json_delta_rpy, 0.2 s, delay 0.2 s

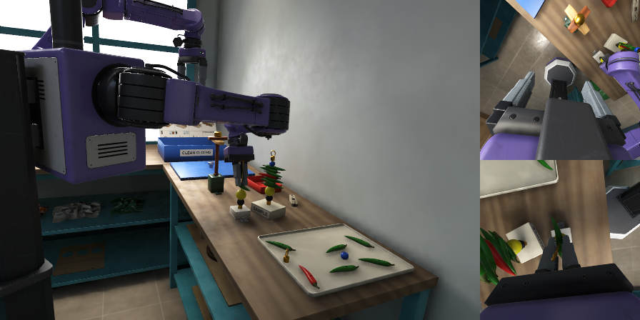R 509 -172 124, -20 -32 -93, -86 51 0, 14. L 523 92 444, 0 0 -100, 0 -100 0, 94. Base. Camera -279 -709 426, 80 56 -23, 58 -81 6

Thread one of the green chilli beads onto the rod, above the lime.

{"right": {"position": {"x": 0.1, "y": 0.0, "z": -0.4}, "grip": 0.27}}
